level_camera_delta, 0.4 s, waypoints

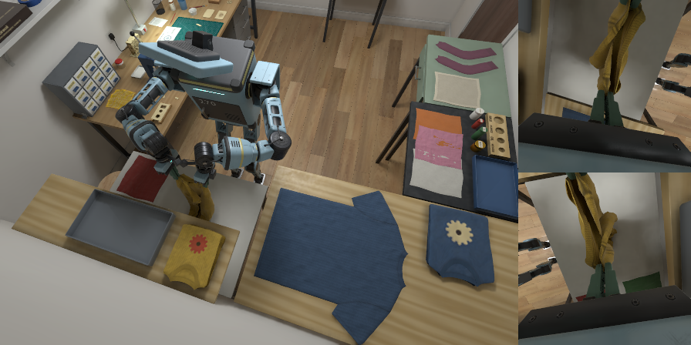R -452 1031 518, 7 97 -23, -32 -20 -93, 4. L -311 1029 474, -20 97 -15, 28 20 94, 4. Base. Camera 1382, -6 89 45, 100 7 0

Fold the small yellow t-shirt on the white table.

R500489498498500501501 L500489498498499501502 B500500500
